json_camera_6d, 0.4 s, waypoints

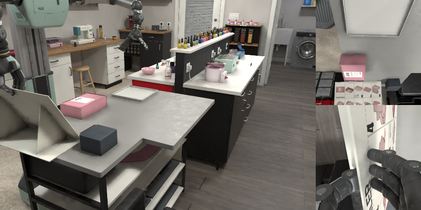R -588 -58 1071, 5 88 48, 44 -45 78, 0, tips 0 -10 144, 23 8 146, 0 8 146, -23 8 146. L -169 -374 1796, -14 99 -6, 89 10 -44, 126, tips 0 102 125, 23 -102 128, 0 -102 129, -23 -100 130. Base. Camera 588, 1 -93 -36
{"right": {"position": [-0.588, -0.058, 1.071], "rotation": [-0.898, -0.168, 0.407, 0.437, -0.448, 0.780], "gripper": 0.000, "thumb": [0.000, -0.010, 0.144], "index": [0.023, 0.008, 0.146], "middle": [0.000, 0.008, 0.146], "ring": [-0.023, 0.008, 0.146]}, "left": {"position": [-0.169, -0.374, 1.796], "rotation": [0.432, 0.120, 0.894, 0.891, 0.098, -0.444], "gripper": 0.126, "thumb": [0.000, 0.102, 0.125], "index": [0.023, -0.102, 0.128], "middle": [0.000, -0.102, 0.129], "ring": [-0.023, -0.100, 0.130]}, "base": [0.000, 0.000, 0.000]}

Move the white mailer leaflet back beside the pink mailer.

{"right": {"position": [-0.587, -0.061, 1.072], "rotation": [-0.898, -0.168, 0.407, 0.437, -0.447, 0.781], "gripper": 0.000, "thumb": [0.000, 0.010, 0.133], "index": [0.023, -0.005, 0.141], "middle": [0.000, -0.003, 0.141], "ring": [-0.023, -0.003, 0.142]}, "left": {"position": [-0.169, -0.374, 1.796], "rotation": [0.432, 0.120, 0.894, 0.891, 0.098, -0.444], "gripper": 0.126, "thumb": [0.000, 0.103, 0.124], "index": [0.023, -0.103, 0.128], "middle": [0.000, -0.102, 0.128], "ring": [-0.023, -0.102, 0.128]}, "base": [0.000, 0.000, 0.000]}
